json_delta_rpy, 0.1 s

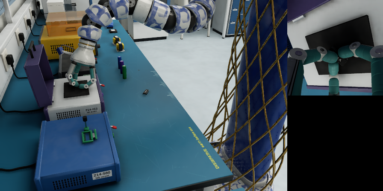R 758 43 884, 35 25 -90, -69 -58 -43, 8, tips 0 -4 129, 15 6 132, -15 5 132. Camera 729 915 1328, -22 -84 -50, -97 26 -1

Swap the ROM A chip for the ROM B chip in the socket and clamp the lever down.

{"arm": {"grip": 0.10, "thumb": {"thumb_x": 0.0, "thumb_y": -7.2, "thumb_z": 1.1}, "index": {"index_x": 4.0, "index_y": 3.0, "index_z": 1.0}, "middle": {"middle_x": -5.0, "middle_y": 3.0, "middle_z": 1.0}}}
